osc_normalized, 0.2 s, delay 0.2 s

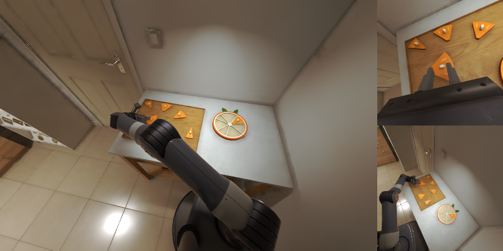R 377 631 74, 72 3 -70, 5 -100 1, 33. Base. Camera 7 184 699, 54 22 -81, 38 -92 0

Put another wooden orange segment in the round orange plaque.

[0.074, 0.002, -0.114, -0.007, 0.013, 0.000, 0.40, 0.000, 0.000, 0.000]
